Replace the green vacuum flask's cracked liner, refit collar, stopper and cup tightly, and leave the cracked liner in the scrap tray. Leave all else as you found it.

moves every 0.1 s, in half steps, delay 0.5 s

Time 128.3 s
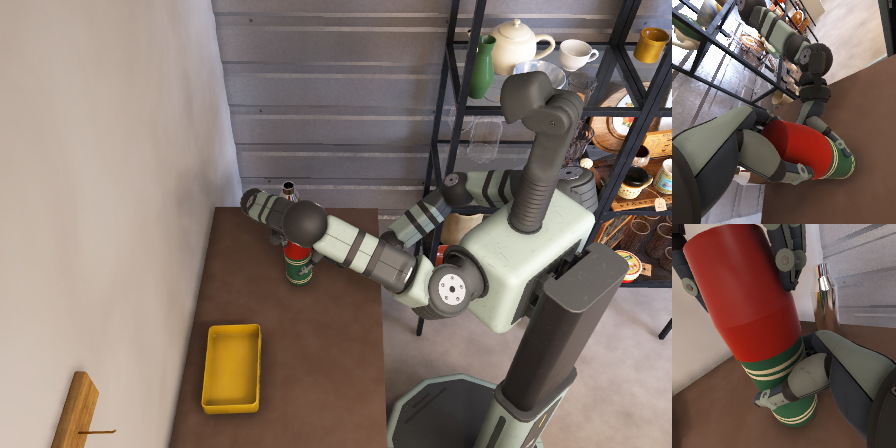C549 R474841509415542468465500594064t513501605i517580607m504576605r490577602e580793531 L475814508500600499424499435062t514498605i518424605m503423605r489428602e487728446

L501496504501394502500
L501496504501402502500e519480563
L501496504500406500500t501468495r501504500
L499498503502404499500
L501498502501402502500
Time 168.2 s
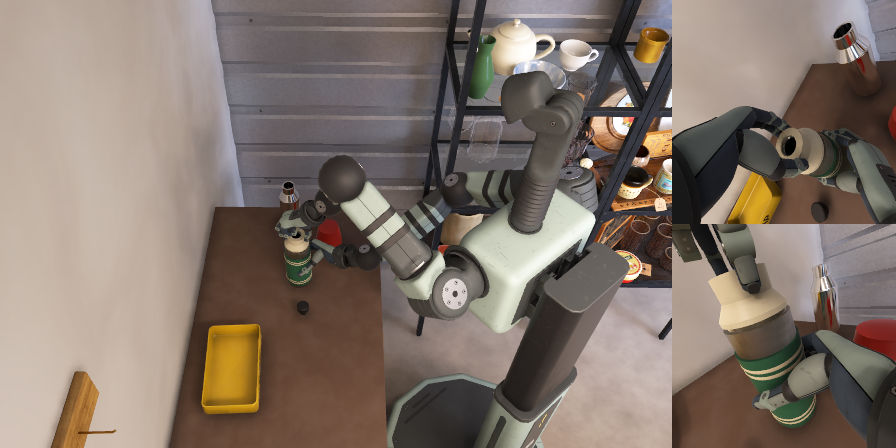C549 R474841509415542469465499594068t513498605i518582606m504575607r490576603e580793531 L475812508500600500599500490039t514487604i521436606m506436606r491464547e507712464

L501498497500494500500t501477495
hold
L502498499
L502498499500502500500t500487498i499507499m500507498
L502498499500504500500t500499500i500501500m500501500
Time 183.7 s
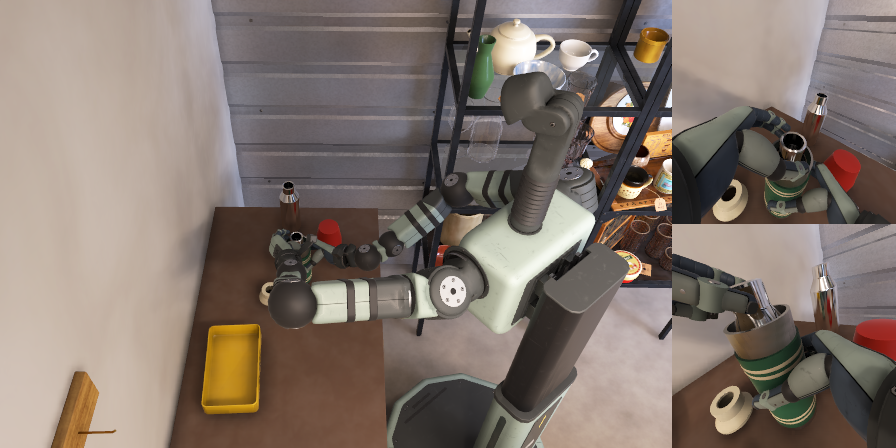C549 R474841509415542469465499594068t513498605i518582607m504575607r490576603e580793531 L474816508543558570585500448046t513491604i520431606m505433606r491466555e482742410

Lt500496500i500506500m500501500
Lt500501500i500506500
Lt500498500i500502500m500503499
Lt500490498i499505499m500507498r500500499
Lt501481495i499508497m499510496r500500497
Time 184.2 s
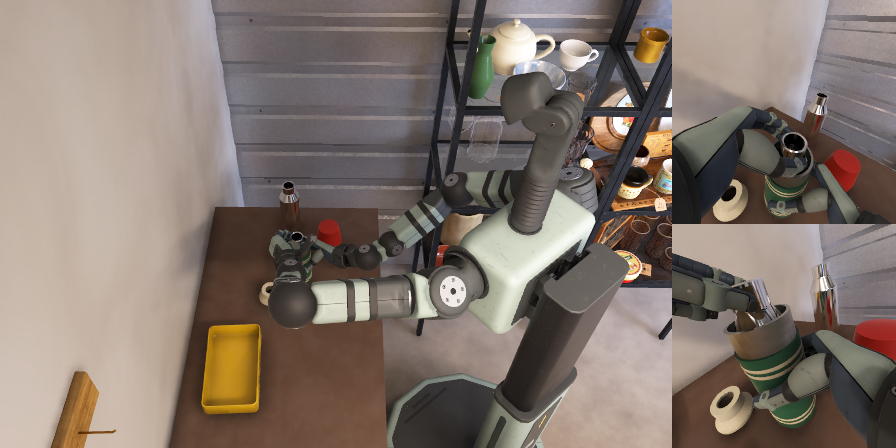C549 R474841509415542469465499594068t513498605i518582607m504575607r490576603e580793531 L474816508543558570585500448032t513484605i520439606m505440606r491466555e482742410

L504496499t502476493i499511496m499512495
L504478499
L504454499i498511497m500512496r500500498
L504432501r500500498e515474470
L504418499r500500498e520468466
L504412499
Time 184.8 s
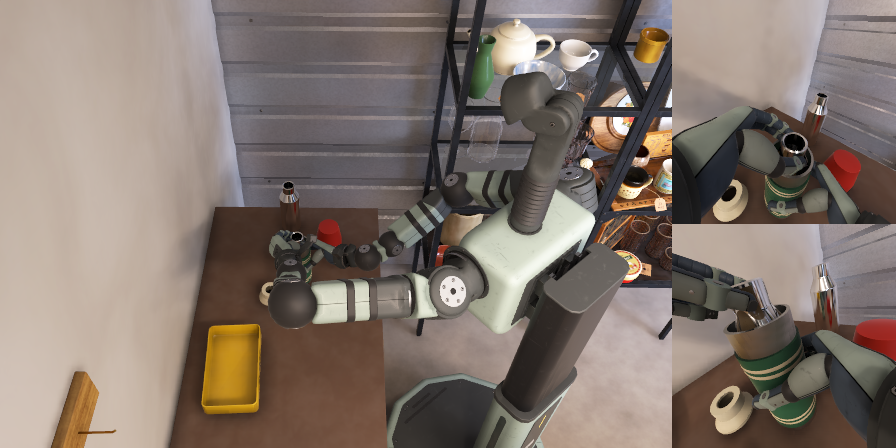C549 R474841509415542469465499594068t513498605i518582607m504575607r490576603e580793532 L474816508543558570585500448028t513483604i520442605m505442605r491466554e482742410

L502412499r500499498
L502418499
L504424499500498500500
L501446496500496500500r500499498
L499468492501496502500
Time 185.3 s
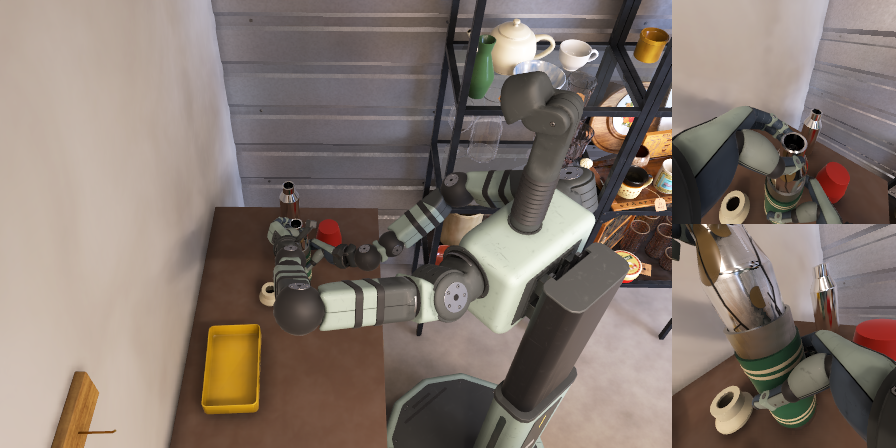C549 R474841509415542469465499594068t513498605i518582607m504575607r490576603e580793531 L474798507543557570585500448028t512482604i519442605m505442605r491466550e487734402

L499482490500494500500
L499484492500494500500e516464509
L499484492500494500500e538404557
L490482476500488500500e553392569
L479488452500480500500e557412561
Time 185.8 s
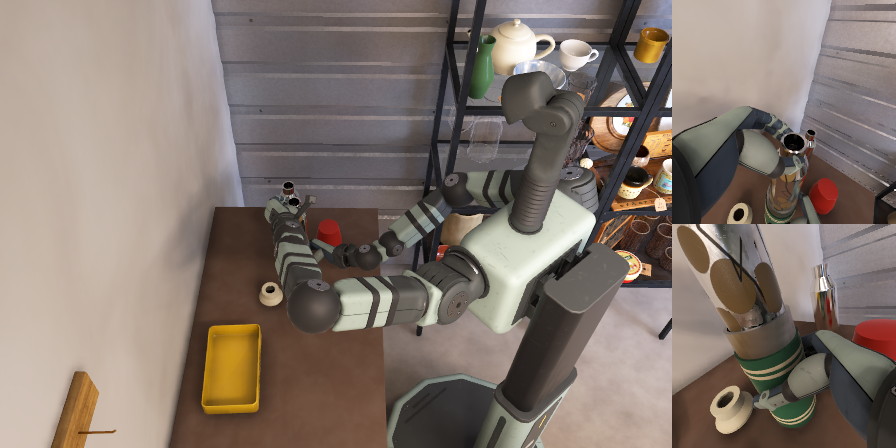C549 R474841509415542469465499594068t513498605i518582607m504575607r490576603e580793531 L474781507541558571586500450028t512482604i519442605m505442605r491464548e493726397

L472494436500474500500e551436550
L468498431500470500500e541454541
L469500433500470500500e530470532
L469502434498472501500e522478528
L470504436498472501500e515484531
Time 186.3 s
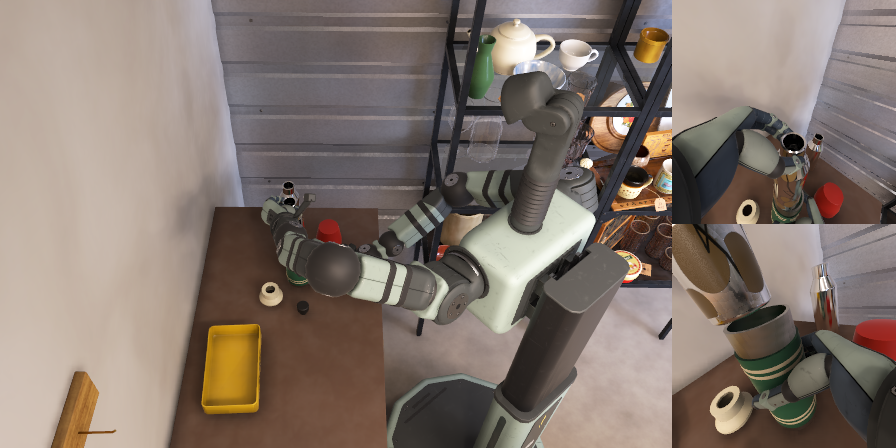C549 R474841509415542469465500594068t513498605i518582607m504575607r490576603e580793531 L471778500533558575592500460028t512482604i519442605m505442605r491464547e504705408

Ri499490502 L470504436498472501500e510488537
L469506434498472501500e503494541
L470508436500470500500e498500543
L470510436500470500500e491504543
L470512436498472501500e486510545
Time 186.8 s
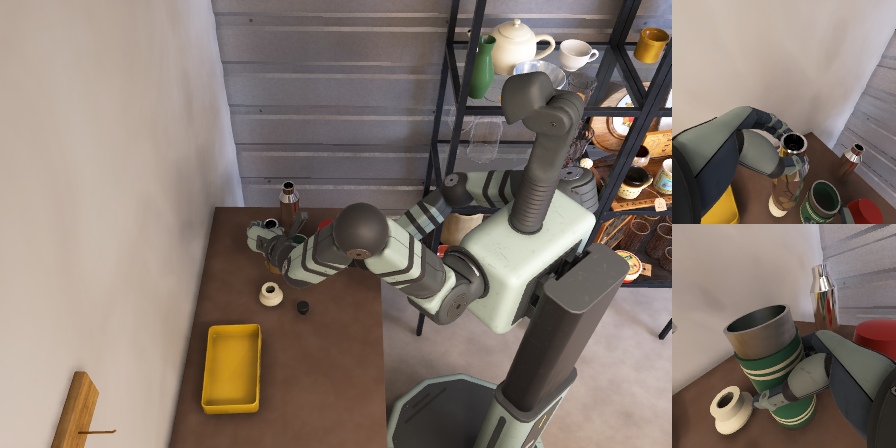C549 R474841509415542469465499594068t513498605i518582607m504575607r490576603e580793531 L461778483513558580599500484028t512482604i519442605m505442605r491464547e512697415

L470514436498472501500e478516548
L471516438500472500500e476518542
L471518438500470500500e478518522
L471522438498470501500e479518507
L473526439498472501500e476520504
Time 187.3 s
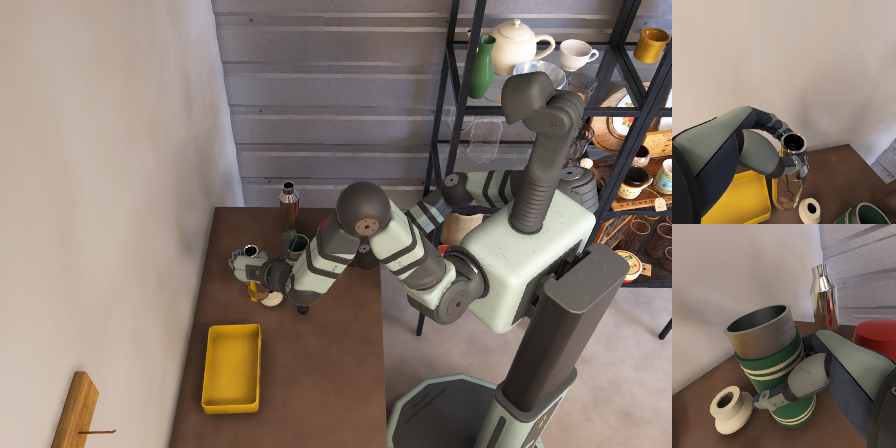C549 R474841509415542469465499594068t513498605i518582607m504575607r490576603e580793531 L450781464488559580599500514028t512482604i519442605m505442605r491464547e512696428

L474532443500472500500e471524508
Rt498527501 L478536453500472500500e472526516
L483540462499472498500e473528526
L488540472498474501500e477528531
L494540483498478501500e480526522
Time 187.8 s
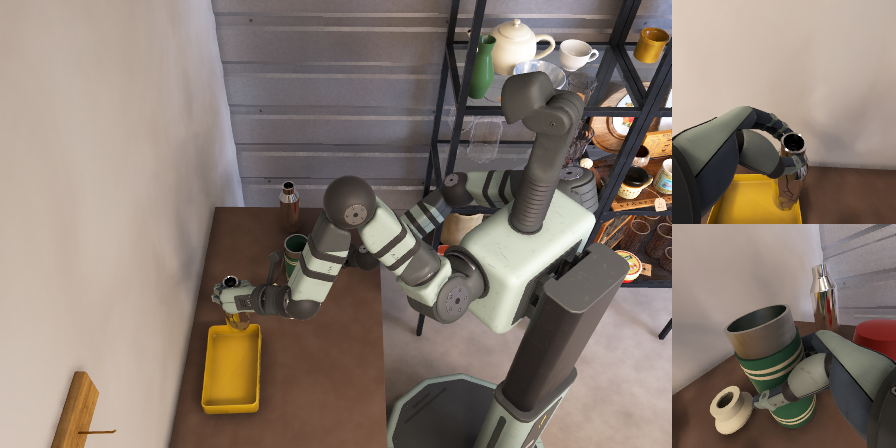C549 R474841509415542469465499594068t513498605i518582607m504575607r490576603e580793531 L441787446467560573591500541028t512482604i519442605m505442605r491464547e506701433

L499534490500486500500e482520510
L502522495500492500500e486516503
L503514497e491510503
L504506499
hold
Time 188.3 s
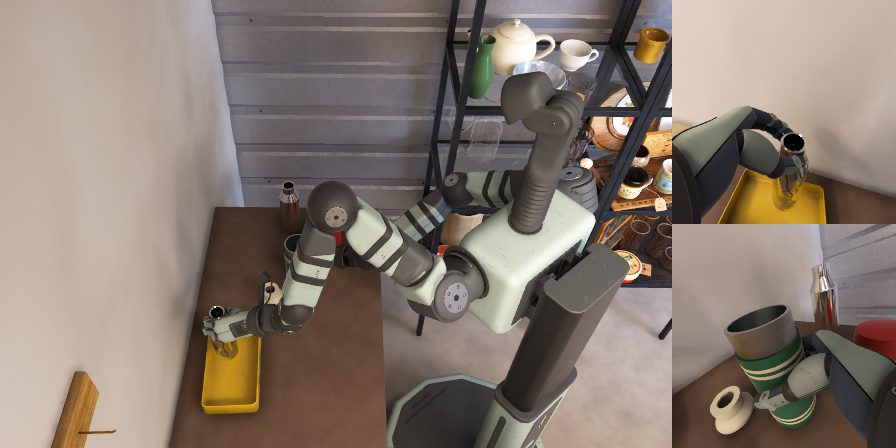C549 R474841509415542469465499594068t513498605i517582607m504575607r490576603e580793531 L435798436451561562579500562028t512482604i519442605m505442605r491464547e499708438

hold
hold
L504512499
L504530501
L504544499
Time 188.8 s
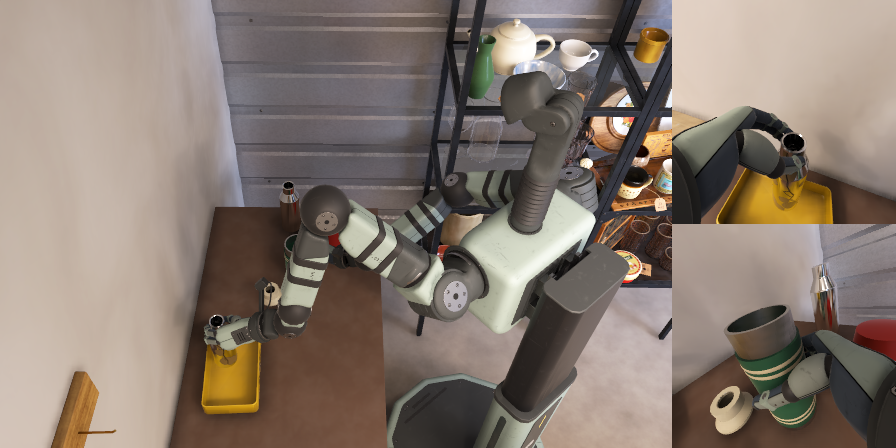C549 R474841509415542469465499594068t513498605i517582607m504575607r490576603e580793531 L435802436448561561576500565028t512482604i519442605m505442605r491464547e497710438

L502548499
L502540499
L504530499
L504520501
L504512501
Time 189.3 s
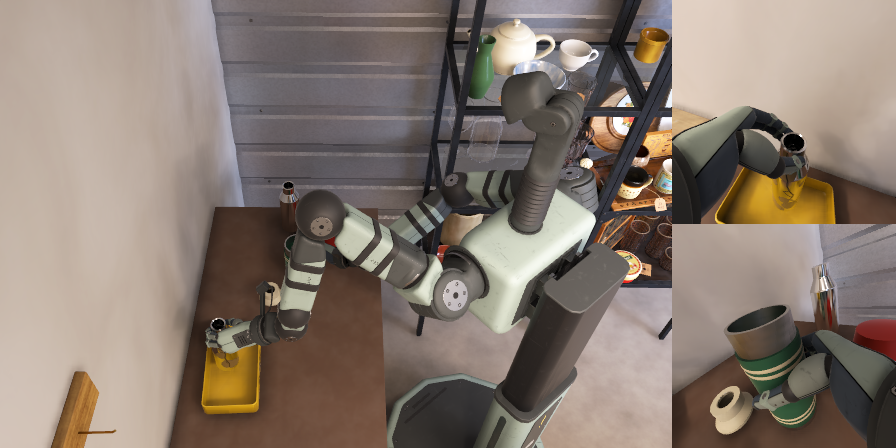C549 R474841509415542469465499594068t513498605i517582607m504575607r490576603e580793531 L435809436449561560576500565028t512482604i519442605m505442605r491464547e493715438

L504506499
hold
hold
hold
hold
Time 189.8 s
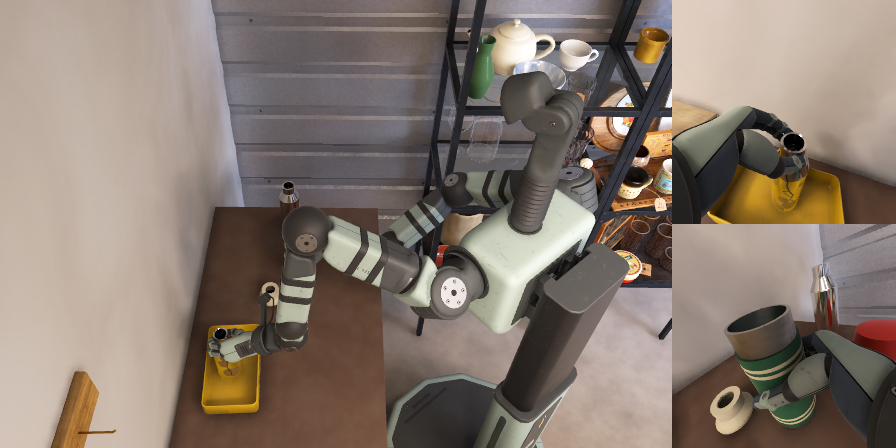C549 R474841509415542469465499594068t513498605i517582607m504575607r490576603e580793531 L435817436448560561576500565028t513482604i519442605m505442605r491464547e488722436

L504504499499502498500t500484496i499508498m499508497
L502504499499504498500t500495499i500502499m500502499
L502504499499506498500t500501500i500499500m500499500
L503502497500506500500
L503500497500506500500t499500500i500499500m500499500
L502498499500506500500t499500500i500499500m500499500
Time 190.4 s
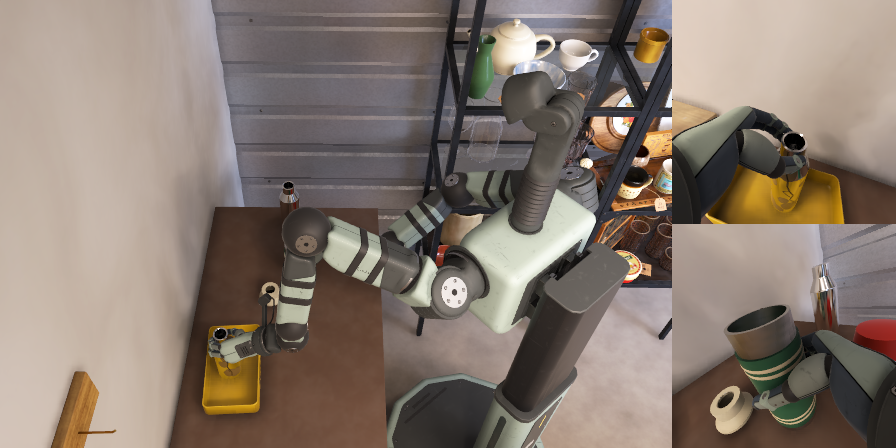C549 R474841509415542469465499594068t513498605i517582607m504575607r490576603e580793531 L435817436449560561577501564028t514482604i520442605m506442605r491464547e488723436

L502498499500506500500t499503500i500496500m500496500
L505496496500506500500t499506500i500493500m500491500r500501503
L514486487t499509500i500491500m500489500r500502505
L525472479t499510500i500489500m500489500r500502506
L534458499499504498500t500510500i500489500m500490500
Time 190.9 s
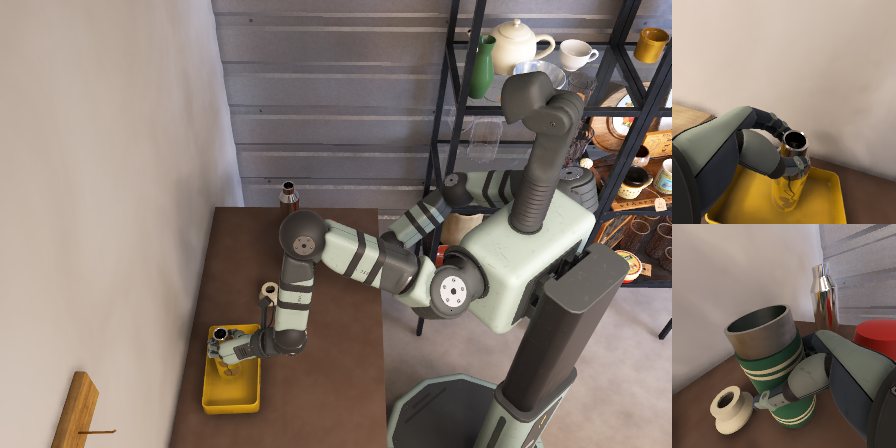C549 R474841509415542469465499594068t513498605i517582607m504575607r490576603e580793531 L435817436452561563580500560032t514485605i520440605m506440605r491464547e487725436

L540450531497512497500t500510500i500489500m500490500r500500503
L537456566490524495500i500492500m500492500r500500502e539456559
L530468589485534493500i500495500e547462583
L524478602480540492500
L522482602478542493500
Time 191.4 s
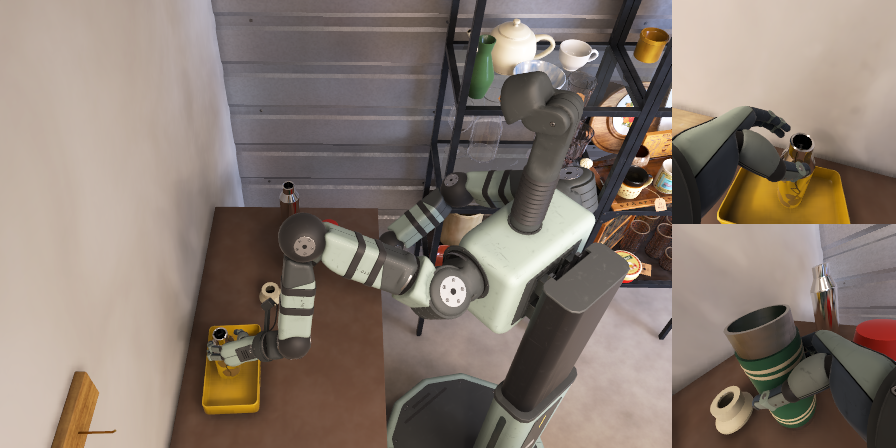C549 R474841509415542469465499594068t513498605i517582607m504575607r490576603e580793531 L438813433454561565582500558054t513494605i520429605m506428605r491466553e487725435

L521486600479544494500
L522488602480544496500
L522488602478544497500
L523490604477544500500
L523492606477542501500e553512562
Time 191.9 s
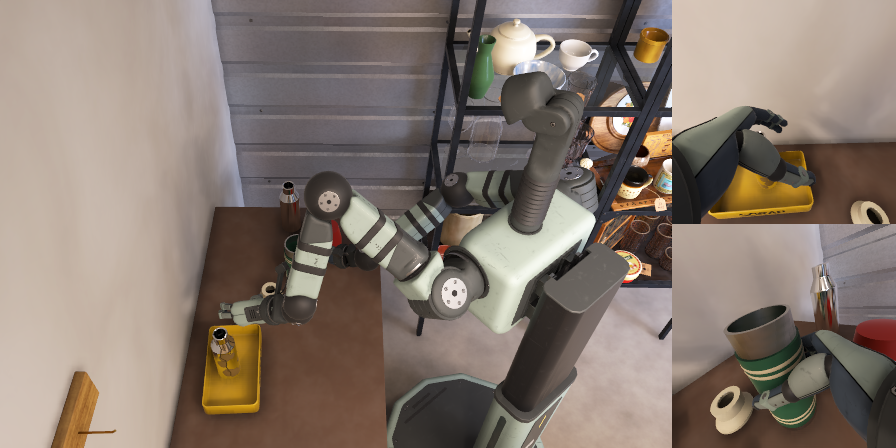C549 R474841509415542469465499594068t513498605i517582607m504575607r490576603e580793531 L447805455477572566595500533072t513503605i520418605m506419605r491466555e498714451

L521492605478542503500e547518556
L522492607479544505500e541520545
L523494604481544506500e529512530
L523496606480544509500e517500511
L523496606480542511500e508500504
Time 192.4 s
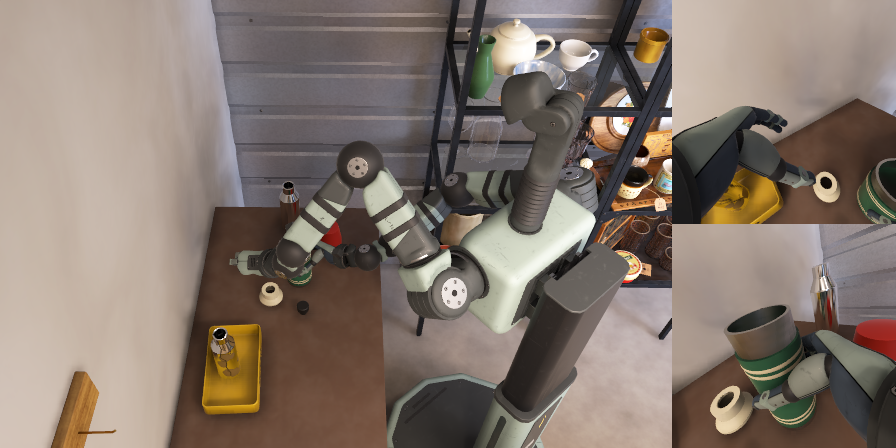C549 R474841509415542469465499594068t513498605i517582607m504575607r490576603e580793531 L454802486507586550599500487072t513503605i520418605m506419605r491466555e516712472

L523494604483542512500e502508506
L523496606484544514500e499520515
L524498608484544516500e493524515
L525500605487544517500e483528512
L523500600487542519500e483538518
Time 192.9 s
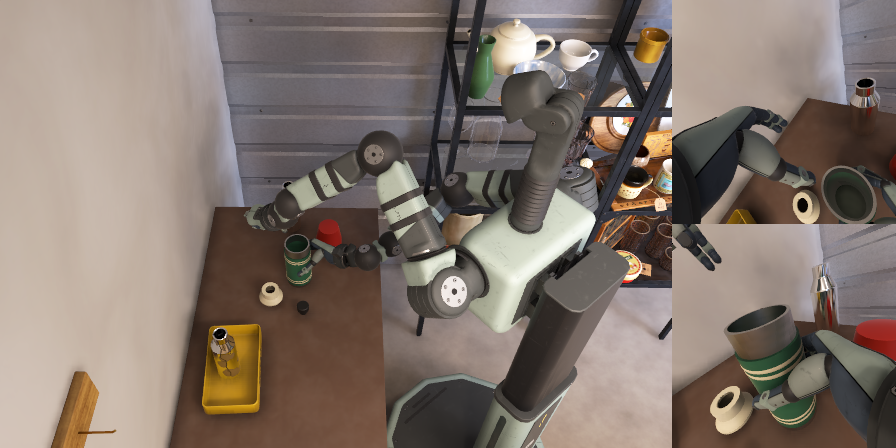C549 R474841509415542469465499594068t513498605i517582607m504575607r490576603e580793531 L459801515517595526585500447072t513503605i520418605m506419605r491466555e524714479

L521500594489540518500e488550525
L519502580493534515500
L516508560496526512500
L511512532498514507500
L506514511
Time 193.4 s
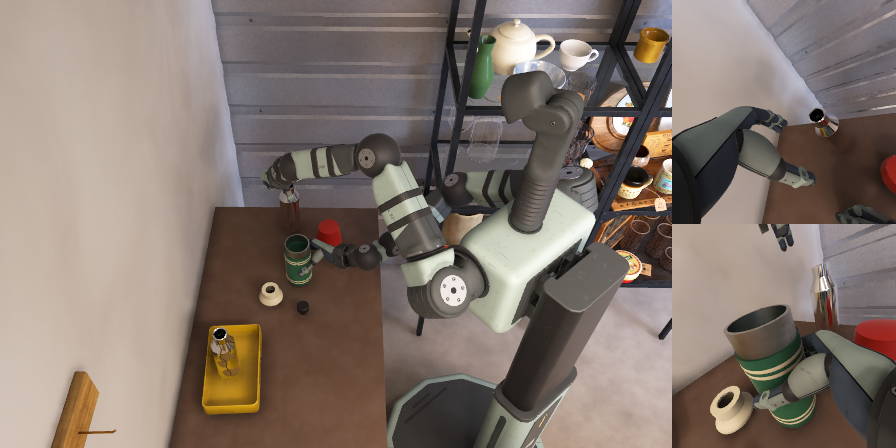C549 R474841509415542469465499594068t513498605i517582607m504575607r490576603e580793531 L465801544508599505556500417072t513503605i520418605m506419605r491466555e522720483

L503510503
L502504499
Ri501490502
hold
hold
